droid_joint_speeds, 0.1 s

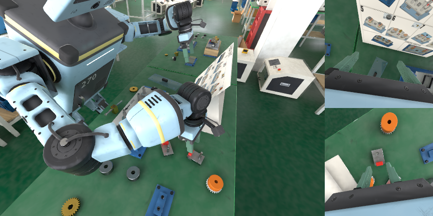R joints 112 24 -75 80 -110 95 66, 625 -139 77, 18 -3 -98, -23 -97 -1, 41. L joints 107 63 -51 121 -97 105 53, 480 320 196, 31 0 -95, 1 -100 0, 110. Torso joints 349. Base. Camera 615 -452 533, -25 68 -69, 93 36 2

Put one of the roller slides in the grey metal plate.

[-0.19, 0.03, -0.08, 0.04, -0.13, -0.18, 0.03, 0.63, 0.00, 0.00, 0.00, 0.00, 0.00, 0.00, 0.00, 0.00, 0.000, 0.000, 0.000, 0.00]
